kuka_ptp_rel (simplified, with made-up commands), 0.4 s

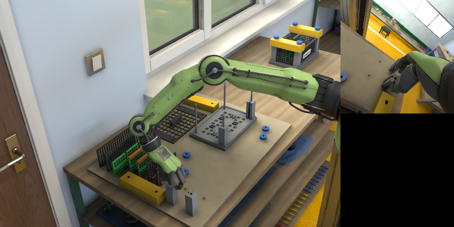R joints -57 128 61 78 46, 453 -468 109, 1 -1 -100, -4 100 -1, 44, tips 15 17 124, 24 76 125, 7 76 125, -10 40 66. Torso joints 654. Base. Camera 1186 211 1037, -62 -56 -55, -64 76 -6

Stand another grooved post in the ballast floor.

PTP_REL {A1 0.23, A2 -0.11, A3 0.12, A4 0.07, A5 0.06}
GRIP(44.0)
SET_torso({t1 -14.5})
